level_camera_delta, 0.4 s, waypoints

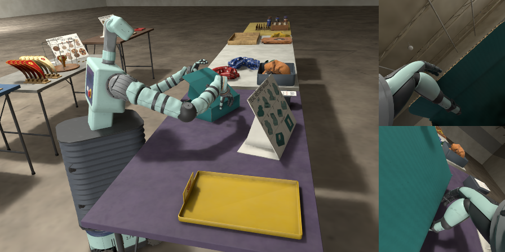R 162 638 1579, -16 97 16, 72 0 70, 57, tips 13 4 105, 17 75 105, 3 74 105. L 60 475 1757, 64 24 -73, -15 97 18, 81, tips 13 11 103, 18 -89 104, 3 -89 105. Base. Camera 698, -3 43 90, 100 6 0

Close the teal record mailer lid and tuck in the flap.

R500500500500500500499t501501499i500500500m500500500 L526499476494499494500t500501500m500500500 B500500500
